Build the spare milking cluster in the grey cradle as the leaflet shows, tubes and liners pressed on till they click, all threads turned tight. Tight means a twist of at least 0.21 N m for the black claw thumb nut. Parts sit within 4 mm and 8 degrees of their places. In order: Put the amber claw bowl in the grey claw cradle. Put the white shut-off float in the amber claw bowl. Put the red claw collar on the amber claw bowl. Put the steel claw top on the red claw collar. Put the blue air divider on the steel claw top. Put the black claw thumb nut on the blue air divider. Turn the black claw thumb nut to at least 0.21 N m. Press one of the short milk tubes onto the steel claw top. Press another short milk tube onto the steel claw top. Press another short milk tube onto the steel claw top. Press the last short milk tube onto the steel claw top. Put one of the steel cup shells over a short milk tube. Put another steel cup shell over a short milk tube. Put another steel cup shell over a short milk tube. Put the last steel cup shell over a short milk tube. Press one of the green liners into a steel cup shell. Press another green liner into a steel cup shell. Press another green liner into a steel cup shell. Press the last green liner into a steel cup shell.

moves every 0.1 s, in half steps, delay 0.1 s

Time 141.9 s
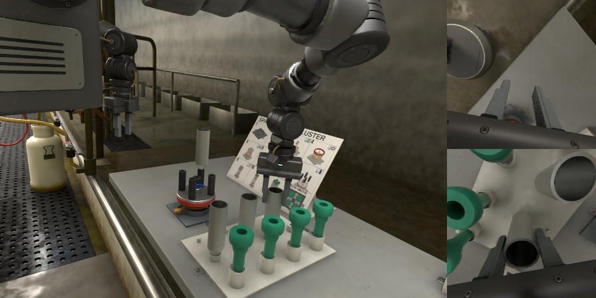C516 R543588418500600500402500522041e552484369 L421566482500600500546500589035e367469487

R497440502
R479416511
R459410522
R438418533
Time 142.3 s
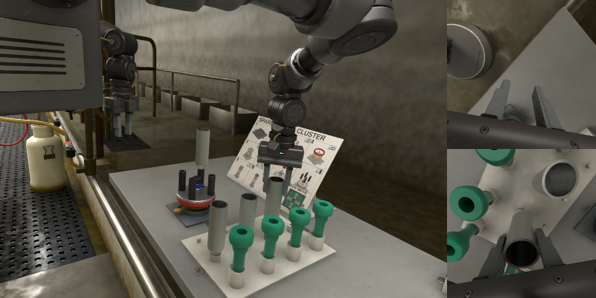C516 R542578419500600500402500522041e553477368 L421566482500600500546500589035e367469487

R423432543e470456546
R413444549
R409448551
R407454551
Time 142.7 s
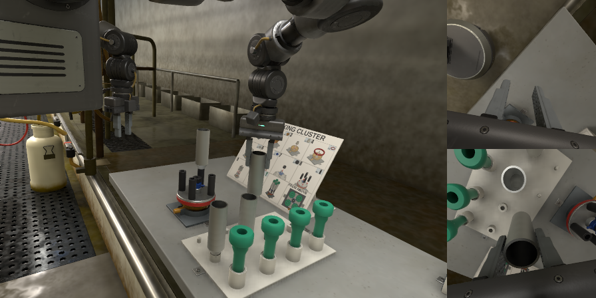C516 R528564427500600500402500522041e548469376 L421566482500600500546500589035e367469487

R404460550e441468564
R405468552e429466570
R404474555e425474568
R402482554e423490564
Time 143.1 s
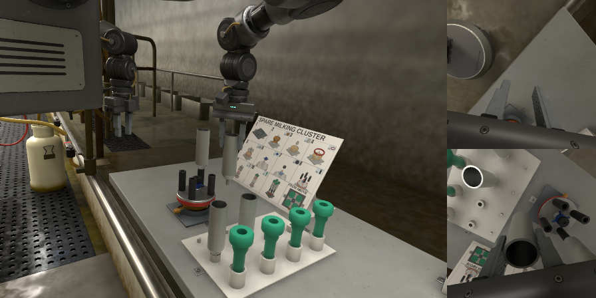C516 R509556437500600500402500522041e536463389 L421566482500600500546500589035e367469487

R400486555e419494559
R402492554
R405494552
R418496546
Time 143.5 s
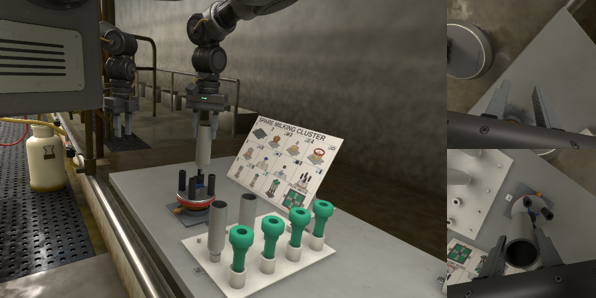C516 R490554448500600500402500522041e520461401 L421566482500600500546500589035e367469487

R435498535
R463498519
R485498507
hold
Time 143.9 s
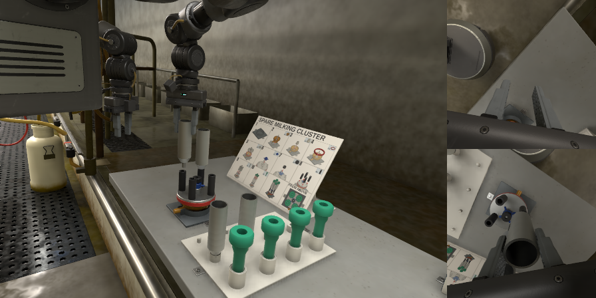C516 R476553456500600500402500522041e507462408 L420566482500600500546500589035e367469487

hold
hold
R498510501
R498520501
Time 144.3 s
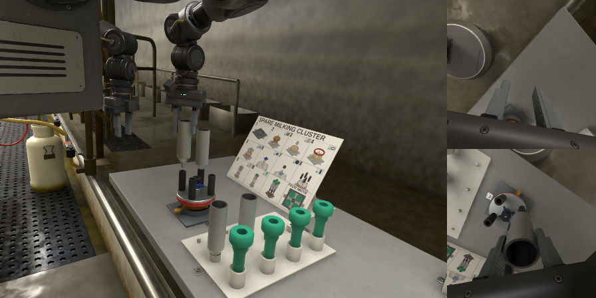C516 R477553456500600500402500522041e507463408 L421566482500600500546500589035e367469487

R499528498
R502528499
R502530499
R500526500
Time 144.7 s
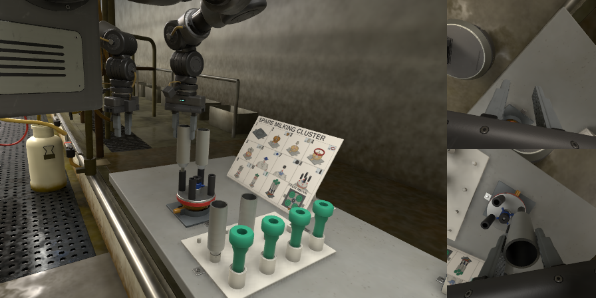C516 R476558456500600500402500522041e507466408 L421566482500600500546500589035e367469487

R500516500
hold
hold
hold
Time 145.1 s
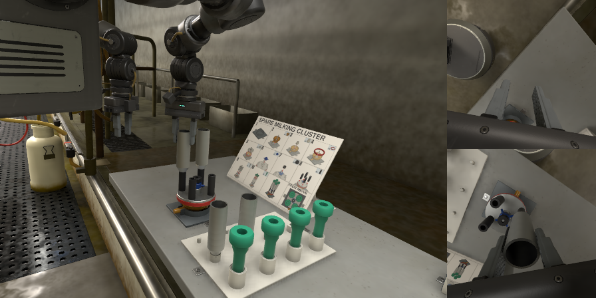C516 R476561456500600500402500522041e506468409 L420566482500600500546500589035e367469487

R502502499500500500513
hold
R500500500
R500496500
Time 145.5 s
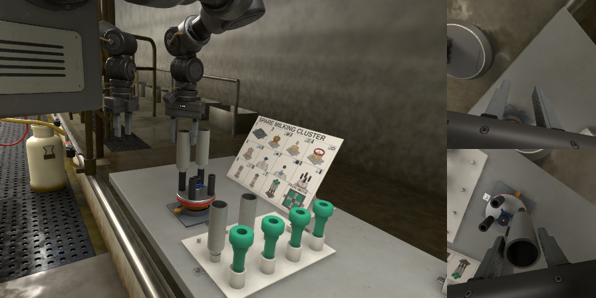C516 R476562456500600500402500522054e507468409 L421566482500600500546500589035e367469487

R500476500
R501452497
R504422495
R513406487e514416481
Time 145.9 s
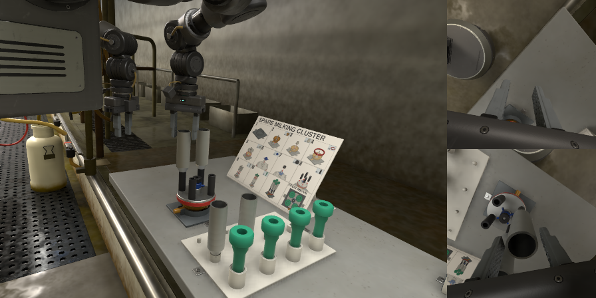C516 R476556456500600500402500522054e507466408 L421566482500600500546500589035e367469487

R535426463e542420466
R559464436e572454453
R573506422
R578532421
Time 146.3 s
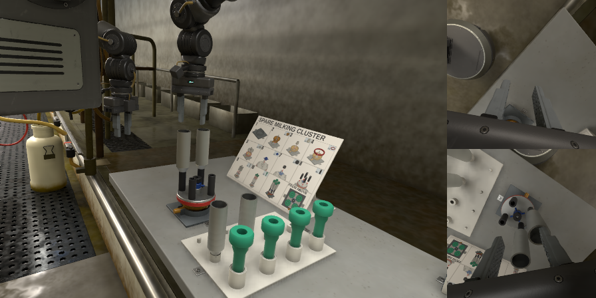C516 R484544448500600500402500522054e515452402 L420566482500600500546500589035e367469487

R579550423
R573554424
R569552427
R570552424
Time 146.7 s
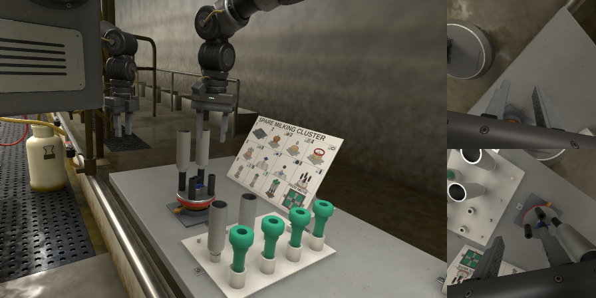C516 R499553433500600500402500522054e532457391 L421566482500600500546500589035e367469487

R571554423
R571554425
R574554426
R572556427
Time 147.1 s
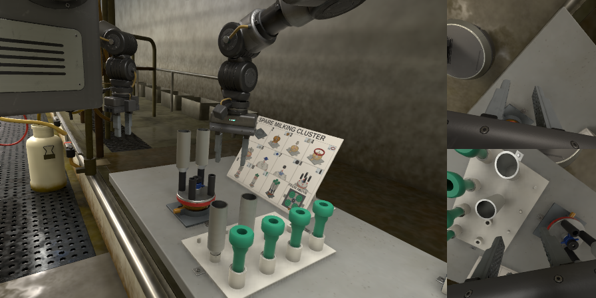C516 R513564418500600500402500522054e545464378 L421566482500600500546500589035e367469487

R560560438
R545562452
R523564473
R508564490
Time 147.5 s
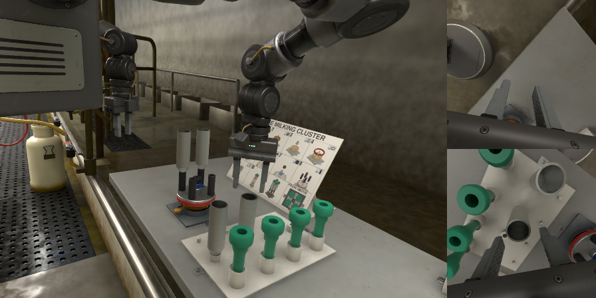C516 R524576406500600500402500522054e554472366 L421566482500600500546500589035e367469487

R500562500
R500554500
R500534500
hold
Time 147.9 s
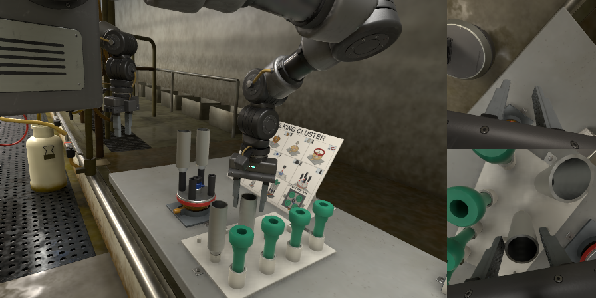C516 R524587406500600499402500522054e554481366 L421566482500600500546500589035e367469487

hold
hold
R498500501
R498500501500498500500
R500500500500498500477
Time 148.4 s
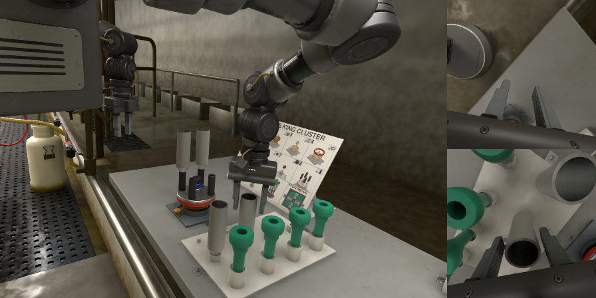C516 R524588406500600500402500522054e553482366 L421566482500600500546500589035e367469487

R498500501
hold
hold
R498500501
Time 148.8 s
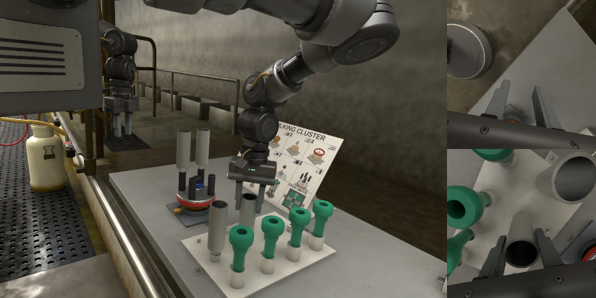C516 R524588406500600500402500521041e553482367 L421566482500600500546500589035e367469487

R498496501
R498490501
R500468500
R497442502
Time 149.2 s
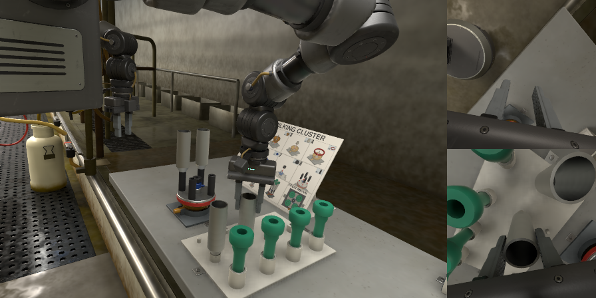C516 R524588406500600500402500521041e553482367 L421566482500600500546500589035e367469487

R491416515e500436504
R482406531
R472406552
R462418567
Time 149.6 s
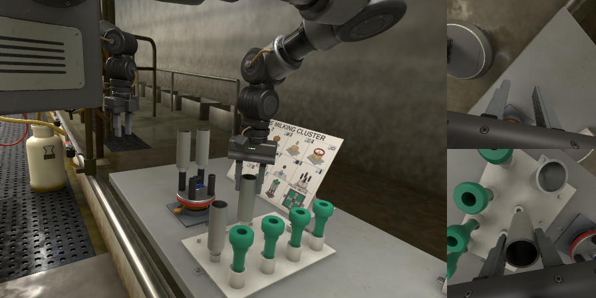C516 R523573409500600500402500521041e553471367 L421566482500600500546500589035e367468487

R458430582
R454440587
R450452592
R448464593
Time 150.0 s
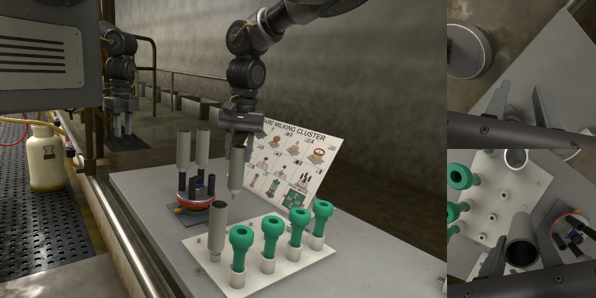C516 R515559424500600500402500521041e545463379 L421566482500600500546500589035e367469487

R447476594
R448484596
R454490584
R464496566
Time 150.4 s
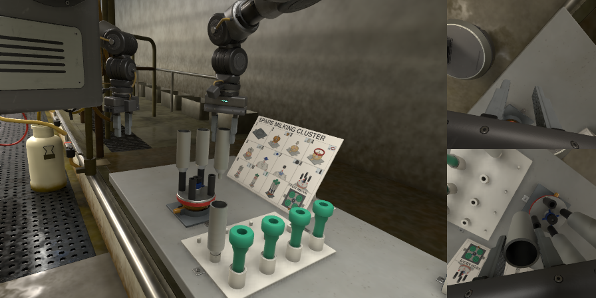C516 R505554442500600499402500521041e531461393 L421566482500600500546500589035e367469487

R479498537
hold
hold
hold
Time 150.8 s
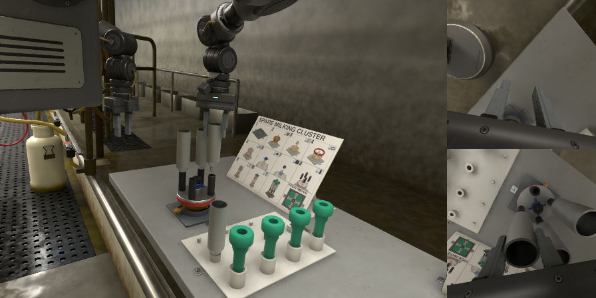C516 R499553452500600500402500521041e522461400 L420566483500600500546500589035e367469487

hold
R500510500
R500520500
R500528500e495510503
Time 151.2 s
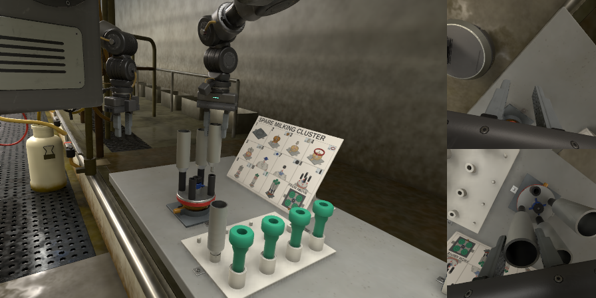C516 R500554451500600500402500521041e523462399 L421566482500600500546500589035e367469487

R502528499e493510504
R499528498e498518504
R499524498
R499516498
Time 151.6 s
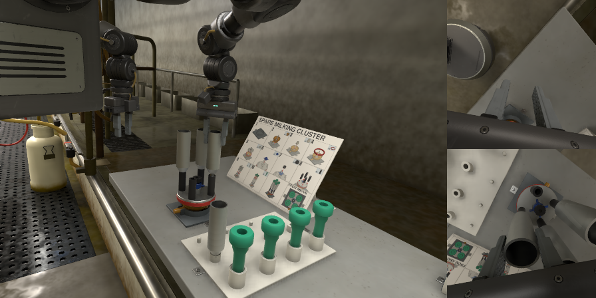C516 R500560451500600500402500521041e522465400 L421566482500600500546500589035e367469487

hold
hold
hold
R500504500500500500513
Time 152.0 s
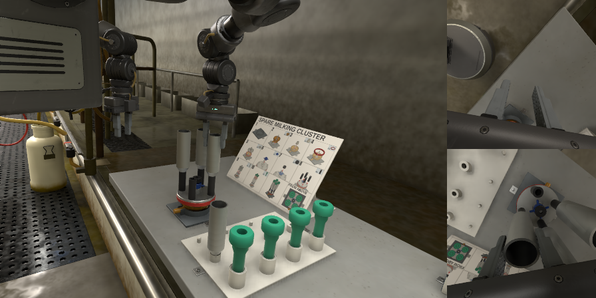C516 R500561451500600500402500521041e522466400 L420566482500600500546500589035e367469487

R500502500
R500500500
R500492500
R500474500
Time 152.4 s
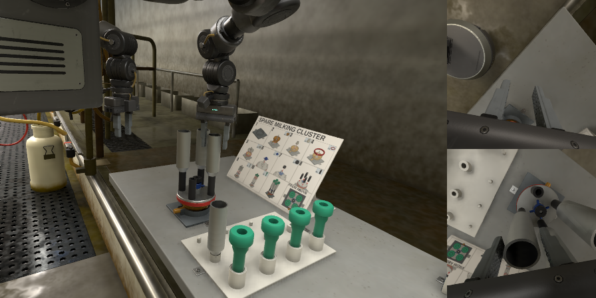C516 R500562451500600500402500521054e522466400 L421566482500600500546500589035e367469487

R501454497
R501428487
R504416469
R506436436
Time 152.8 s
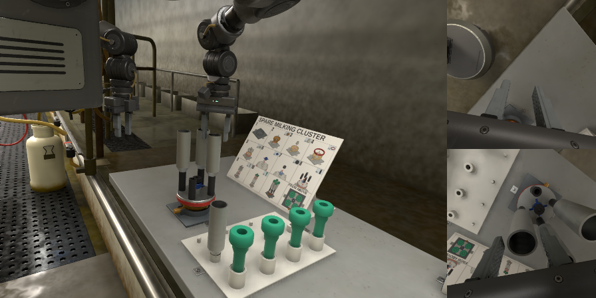C516 R500551450500600500402500521054e525458397 L421566482500600500546500589035e367469487

R510474405
R514508389
R514526386e563506440
R512542390
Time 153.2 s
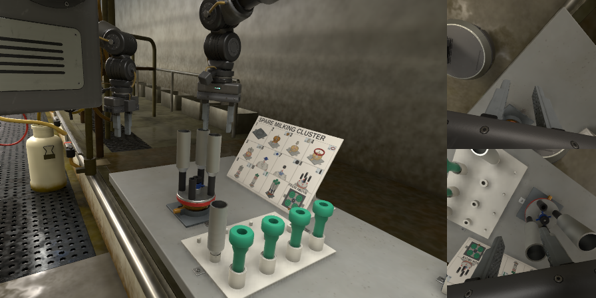C516 R502547432500600501402500521054e538456385 L421566482500600500546500589035e367469487

R511552395
R508560402
R509568404
R510572408
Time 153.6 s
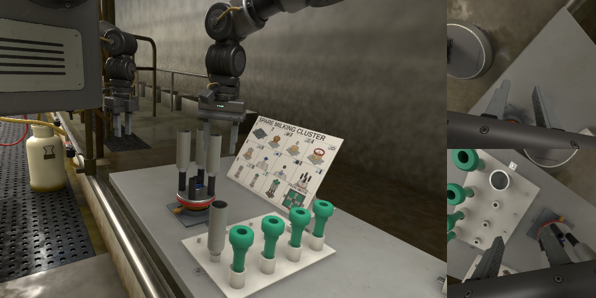C516 R504556414500600501402500521054e545461378 L421566482500600500546500589035e367469487

R508574414
R505574427
R505574445
R503570472
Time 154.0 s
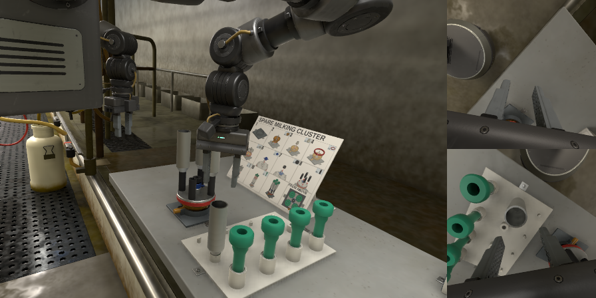C516 R505570397500600500402500521054e551473370 L421566482500600500546500589035e367469487

R501566490e499546498
R499562498
R500554500
R500534500
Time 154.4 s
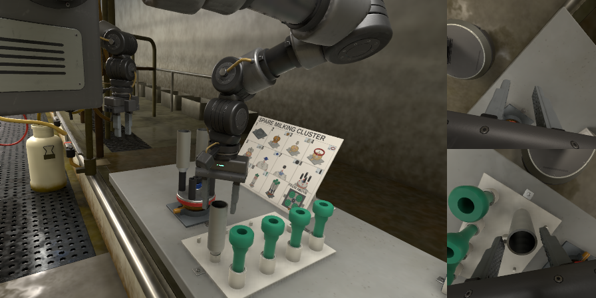C516 R506584393500600500402500521054e552483369 L421566482500600500546500589035e367469487

hold
R500502500
hold
hold
